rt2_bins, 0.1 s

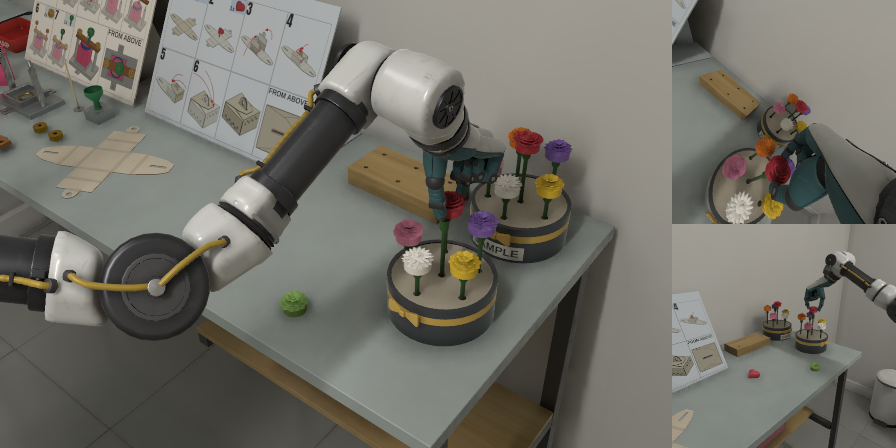R 510 -661 186, 0 0 -100, 97 -26 0, 22, tips 15 21 124, 15 71 125, 6 45 63, -10 43 56, -22 42 51. Base. Camera -220 -827 725, 72 32 -61, 37 -93 -5

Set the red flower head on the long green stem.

0 128 129 127 128 128 128 236 128 128 128 128 128 128 128 128 128 128 128 128 128 128 128 128 128 128
